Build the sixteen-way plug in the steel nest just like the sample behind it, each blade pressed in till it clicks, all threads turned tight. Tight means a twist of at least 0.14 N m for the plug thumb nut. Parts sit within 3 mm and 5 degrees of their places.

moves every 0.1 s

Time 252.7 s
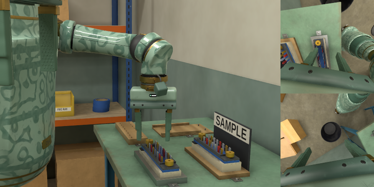C511 R468514354501600499515501599110e397451370 L506570467501600500400501507060e503517540

L453487514
L455488513
L460490511
L470492508
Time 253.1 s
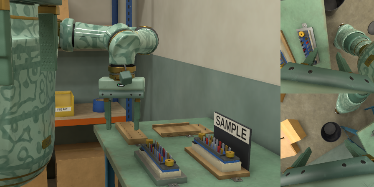C511 R468514355501600499515501599110e397451370 L490565471501600499400501507060e504510543

L479495506
L489497503
L496499501
hold
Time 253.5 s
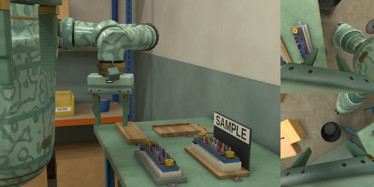C511 R468514355501600499515501599110e397451370 L482563473501600500400501507060e504508543

hold
hold
hold
hold
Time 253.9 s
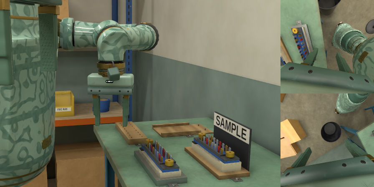C511 R468514355501600499515501599110e397451370 L482563473500600500400500507060e504508543

hold
hold
hold
hold
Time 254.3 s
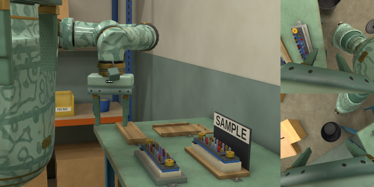C511 R468514354501600499515501599110e397451370 L482563473500600500400500507060e504508543

done
